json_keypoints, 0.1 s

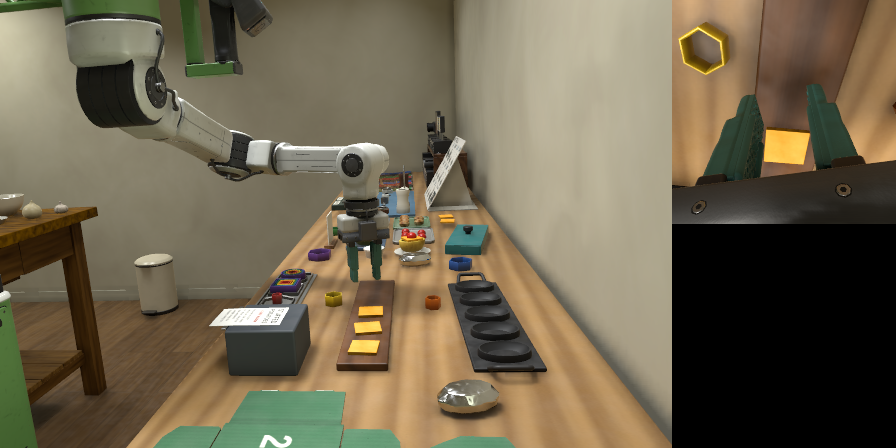R 683 209 70, 0 0 -100, 94 33 0, 35. Base. Camera 779 -837 386, -14 97 -20, 99 13 -6
{"arm": {"points": [683.1, 208.9, 190.4, 656.5, 199.3, 70.5, 708.8, 217.9, 70.3]}, "base": [0.0, 0.0, 0.000]}

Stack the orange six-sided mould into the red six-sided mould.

{"arm": {"points": [734.5, 204.8, 188.1, 708.9, 192.8, 68.2, 759.1, 216.2, 67.9]}, "base": [0.2, 0.1, 0.000]}
